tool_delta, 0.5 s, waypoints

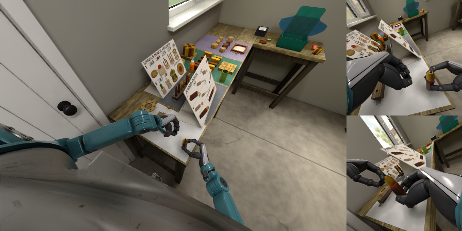R 64 597 264, -84 20 50, 50 -5 86, 18, tips 16 28 124, 24 61 125, 6 61 125. L 9 537 308, 35 93 -14, -36 0 -93, 14, tips 16 -32 124, 24 -60 125, 7 -61 126. Base. Head 25 53. Camera 668, 0 80 60, 100 0 0

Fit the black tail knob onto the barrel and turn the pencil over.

R500500500500500500485t502518495i498490497m500492497 L486509554500500500487t501488497i499504499m499506498 B500500500 E499500
